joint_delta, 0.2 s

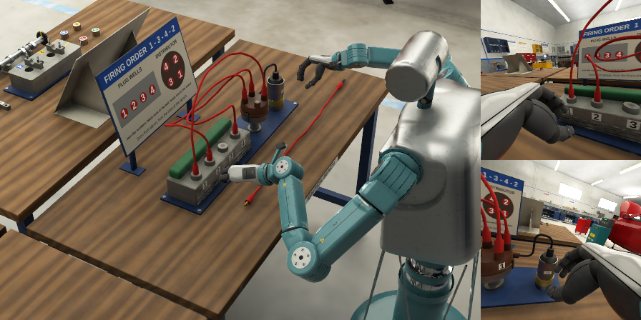R joints 54 64 -39 117 36 -63 84, 599 -312 952, 40 34 -85, 85 -48 21, 27, tips 15 25 124, 23 68 125, 6 68 125. L joints 40 43 -38 126 3 -79 102, 582 217 911, 56 -36 -75, -72 -66 -22, 27, tips 15 -26 125, 24 -68 125, 6 -68 125. Torso joints 226. Base. Camera -290 1657 2339, 39 -67 -63, -87 -50 -1

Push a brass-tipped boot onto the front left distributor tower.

R551523470446604503319501t500500500m501500501 L552513467497574475412501t500500500
